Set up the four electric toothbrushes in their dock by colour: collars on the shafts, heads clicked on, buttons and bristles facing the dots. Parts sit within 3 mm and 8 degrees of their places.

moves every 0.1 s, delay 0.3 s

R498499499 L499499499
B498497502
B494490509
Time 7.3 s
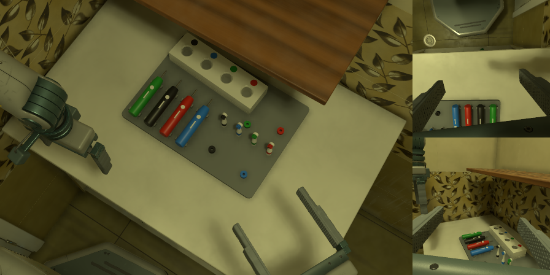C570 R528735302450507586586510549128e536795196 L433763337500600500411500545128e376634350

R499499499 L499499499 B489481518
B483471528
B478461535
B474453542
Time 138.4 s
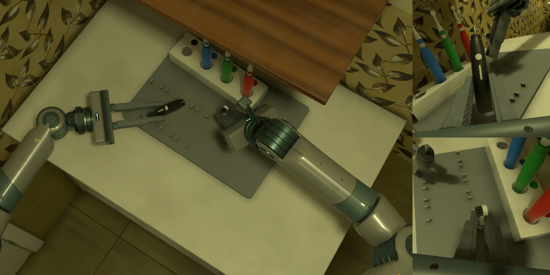C570 R510807378459575553585509552012e598767283 L474806380598512517514520403026e370795292

R493480500496518519500
R494480500496518519500
R494479501496518519500
R494480500496518519500
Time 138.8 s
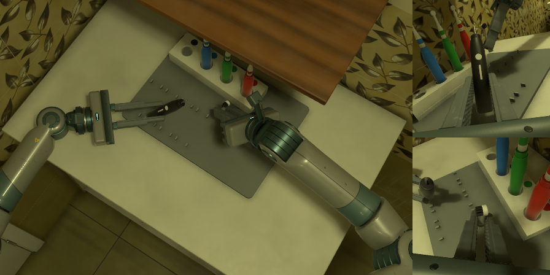C570 R508800378455568558589532532012e599769281 L474806380598512517514520403026e370795292

R495479501496517518500
R495481500496516517500
R496484501497513514500
R497489500498510510500
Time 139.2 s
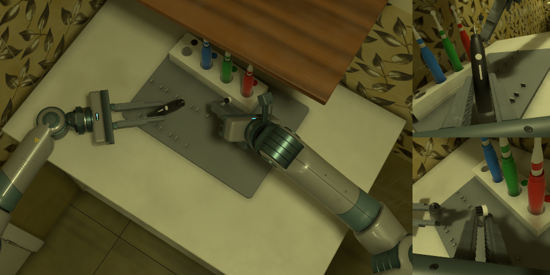C570 R506794379454562564586549515012e598773280 L474806380598512517514520403026e370795292

R498493500499506506500
R499496499
hold
hold
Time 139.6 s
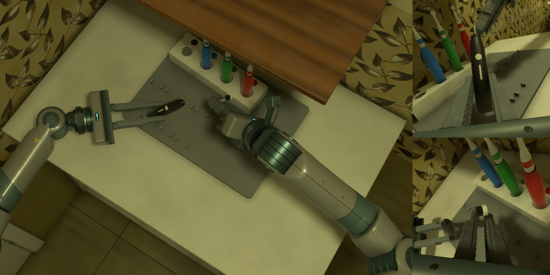C570 R505790379454557568579562501012e597775279 L474806380598512517514520403026e370795292

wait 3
R497497499
R493494499
R486489499
R480484498
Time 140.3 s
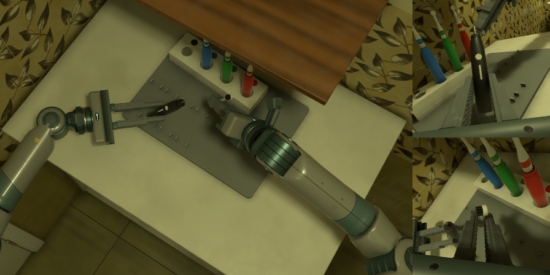C570 R505789379454556569578563500012e597776279 L474806380598512517514520403026e370795291

R475480498501499500500
R474480498
R476483498
R480487499
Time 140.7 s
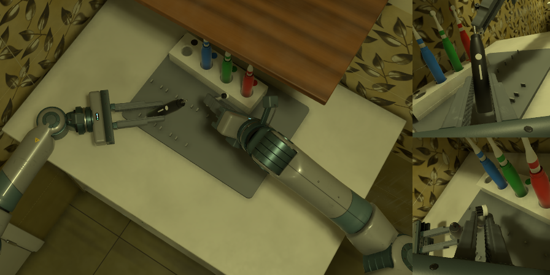C570 R501786379454556569577563500012e594775283 L474806380598512517514520403026e370795291

R484493499
R489499499
R492503499
R493505499
